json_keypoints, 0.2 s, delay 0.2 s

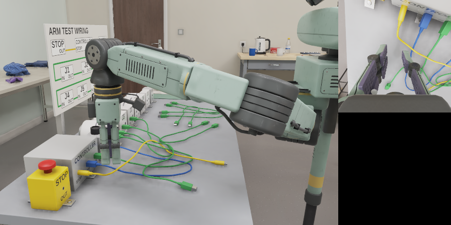R 705 169 97, 0 0 -100, 27 -96 0, 30. Base. Camera 461 804 398, 15 -95 -28, -99 -15 0
{"arm": {"points": [704.2, 169.5, 216.7, 698.0, 193.4, 96.7, 711.4, 145.4, 96.7]}, "base": [0.0, 0.0, 0.000]}

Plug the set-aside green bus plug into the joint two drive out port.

{"arm": {"points": [633.7, 157.1, 220.0, 612.4, 169.9, 100.0, 654.2, 142.8, 100.0]}, "base": [0.2, 0.0, 0.000]}
